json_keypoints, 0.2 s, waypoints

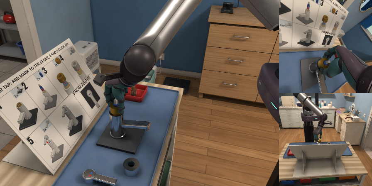R 605 14 140, 1 2 -100, 62 -78 -1, 34, tips 13 21 124, 23 70 125, 6 69 125, -10 40 61, -21 39 55. Base. Camera 478 631 614, 7 -83 -56, -100 -8 0
{"arm": {"points": [604.7, 11.8, 260.1, 588.5, 34.8, 140.3, 622.1, -7.3, 139.8], "thumb": [13.0, 20.7, 124.2], "index": [23.5, 69.7, 124.9], "middle": [6.2, 69.4, 124.8], "ring": [-9.6, 40.4, 60.5], "little": [-21.1, 39.4, 54.5]}, "base": [0.0, 0.0, 0.000]}

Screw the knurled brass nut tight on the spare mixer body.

{"arm": {"points": [605.1, 14.5, 260.4, 605.2, 34.4, 140.4, 605.5, -4.6, 140.3], "thumb": [17.0, 42.9, 119.3], "index": [22.5, 61.9, 123.2], "middle": [6.0, 61.3, 122.1], "ring": [-9.6, 41.0, 57.8], "little": [-21.0, 40.4, 52.5]}, "base": [0.1, -0.1, 0.000]}
